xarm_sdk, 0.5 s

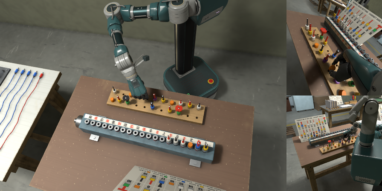R 261 -505 853, 3 17 -99, 98 -18 0, 6, tips 15 31 124, 17 62 125, 6 44 68, -10 40 61, -21 39 55. Base. Camera 808 -673 1874, -47 13 -87, 49 86 -13
arm.set_servo_cartesian([261.2, -505.1, 852.8, -179.9, -9.9, 79.4])
arm.set_gripper_position(56)
arm.move_thumb(15.2, 31.3, 123.8)
arm.move_index(16.9, 61.5, 125.2)
arm.move_middle(6.5, 43.7, 68.5)
arm.move_ring(-10.1, 40.2, 60.8)
arm.move_little(-20.8, 39.4, 55.1)
base.move(0.0, 0.0, 0.0)

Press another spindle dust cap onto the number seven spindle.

arm.set_servo_cartesian([335.8, -522.5, 922.6, -179.6, -9.7, 79.4])
arm.set_gripper_position(0)
arm.move_thumb(16.1, 42.4, 120.9)
arm.move_index(17.6, 50.1, 121.9)
arm.move_middle(6.6, 43.8, 63.6)
arm.move_ring(-10.0, 41.4, 57.1)
arm.move_little(-21.2, 40.4, 52.5)
